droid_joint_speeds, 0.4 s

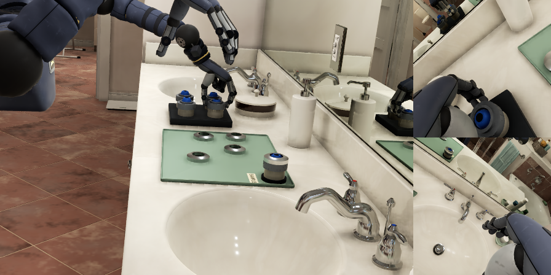R joints 85 88 -39 119 -92 103 -141, 390 -419 335, 0 0 -100, 98 -20 0, 96, tips 15 -12 123, 21 106 124, 4 106 125, -13 107 122, -28 104 102. L joints 101 59 -114 98 67 -46 47, 605 307 68, -1 0 -100, -100 8 1, 50, tips 14 -13 125, 24 -78 125, 6 -78 125, -10 -42 56, -22 -42 51. Torso joints 710. Base. Camera 202 -1426 497, 20 93 -29, 98 -19 8

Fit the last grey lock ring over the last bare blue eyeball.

[0.00, 0.00, 0.00, 0.00, 0.00, 0.00, 0.00, 0.00, 0.000, 0.000, 0.000, 0.000, 0.000, 0.000, 0.000, 0.000, 0.000, 0.000, 0.000, 0.000, 0.000, 0.000, 0.000, -0.22, 0.04, 0.28, -0.42, 1.41, 0.15, -2.41, 0.64, 0.000, 0.000, 0.000, 0.000, 0.000, 0.000, 0.000, 0.000, 0.000, 0.000, 0.000, 0.000, 0.000, 0.000, 0.000, 0.000, 0.000, 0.000, 0.000]
